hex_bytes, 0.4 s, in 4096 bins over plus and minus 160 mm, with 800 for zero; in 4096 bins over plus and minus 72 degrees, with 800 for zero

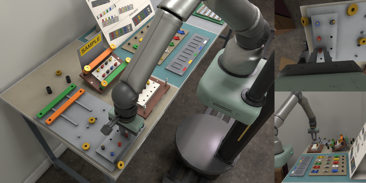R -27 716 401, 0 100 0, -83 0 55, 21. Base. Camera 755, 1 77 64, 100 -2 0

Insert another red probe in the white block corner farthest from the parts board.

7FF80078D800800800EF6800800800
